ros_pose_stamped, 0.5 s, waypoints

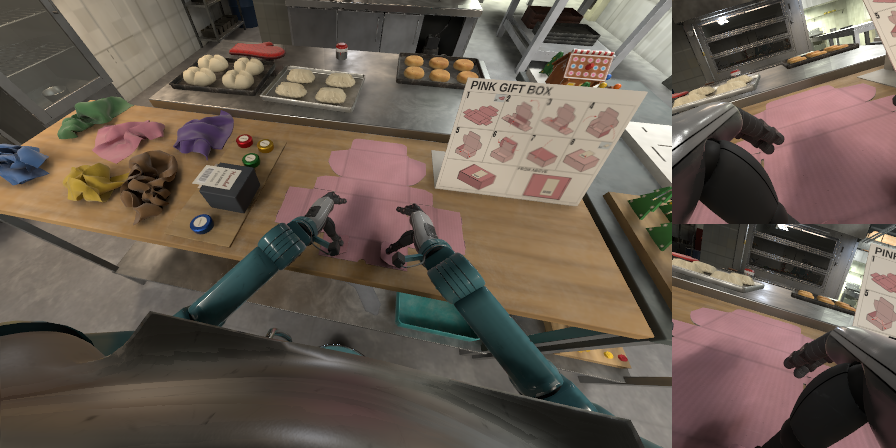R 461 -80 41, 34 44 -83, 94 -16 29, 96, tips 15 -12 123, 21 106 124, 4 106 125. L 461 67 41, 33 -44 -83, -95 -15 -29, 96, tips 15 12 123, 21 -106 124, 4 -106 125. Base. Camera 123 14 541, 54 11 -83, 19 -98 0
right_pose: {position: {x: 0.4613, y: -0.0801, z: 0.0413}, orientation: {x: -0.709, y: -0.644, z: -0.283, w: 0.051}}
right_gripper: {position: 0.0960}
right_thumb: {thumb_x: 0.0146, thumb_y: -0.0122, thumb_z: 0.1229}
right_index: {index_x: 0.0212, index_y: 0.1057, index_z: 0.1242}
right_middle: {middle_x: 0.0041, middle_y: 0.1063, middle_z: 0.1253}
left_pose: {position: {x: 0.4610, y: 0.0667, z: 0.0410}, orientation: {x: 0.703, y: -0.651, z: 0.282, w: 0.054}}
left_gripper: {position: 0.0960}
left_thumb: {thumb_x: 0.0152, thumb_y: 0.0124, thumb_z: 0.1226}
left_index: {index_x: 0.0212, index_y: -0.1057, index_z: 0.1242}
left_middle: {middle_x: 0.0041, middle_y: -0.1062, middle_z: 0.1253}
base: {forward: 0.0000, left: 0.0000, turn_left: 0.000}

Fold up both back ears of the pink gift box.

right_pose: {position: {x: 0.5259, y: -0.1245, z: 0.1009}, orientation: {x: -0.710, y: -0.663, z: -0.236, w: 0.016}}
right_thumb: {thumb_x: 0.0147, thumb_y: -0.0130, thumb_z: 0.1230}
left_pose: {position: {x: 0.4993, y: 0.0945, z: 0.0995}, orientation: {x: 0.705, y: -0.663, z: 0.249, w: 0.035}}
left_thumb: {thumb_x: 0.0151, thumb_y: 0.0125, thumb_z: 0.1226}
base: {forward: 0.0001, left: -0.0001, turn_left: 0.000}
